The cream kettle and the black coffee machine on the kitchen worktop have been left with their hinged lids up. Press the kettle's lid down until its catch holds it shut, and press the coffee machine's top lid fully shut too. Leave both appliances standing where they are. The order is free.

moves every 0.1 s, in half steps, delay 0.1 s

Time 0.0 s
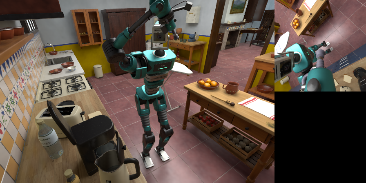C529 R549526421552581526500530405040e474537418

hold
R493510490497500503500
R481526474494502508500
R468542458491502514500
R459556445487502518500
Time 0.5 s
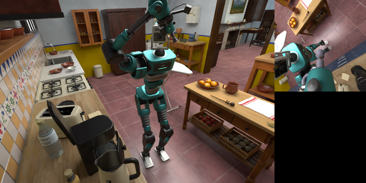C529 R546530417549584523498527404040e473538417

R456562440485502519500
R455562438484504521500
R453564437484504521500
R453564437485502522500
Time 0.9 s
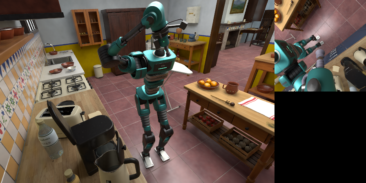C529 R536543403536592512493516402040e467543417

R455564438485502522500e479514504
R455562438484504521500
R453560440484504521500
R453562437484504521500
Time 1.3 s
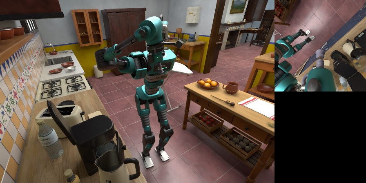C529 R526557390521598501489503401040e462547417

R455564435484502521500
R455564438484502521500
R455564438484504521500
R455562438484504521500
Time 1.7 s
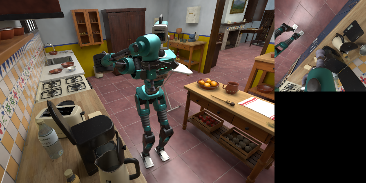C529 R516572376505599489488490401040e459551417

R455562438484504521500
R455562438484502521500
R455564438484502521500e499514496
R455564438484504521500e502510496
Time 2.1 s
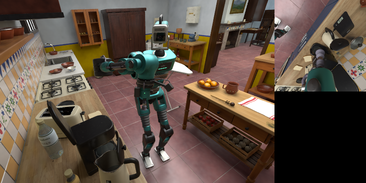C529 R505586362489597478488477403040e458555416

R455562438484504521500
R456562440485502519500
R462554448487502518500
R470540460488502514500
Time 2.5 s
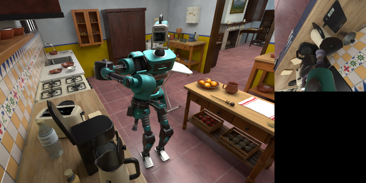C529 R495600348473591468490465407040e459559414

R482524476493500507500
R493510490497500503500
hold
hold
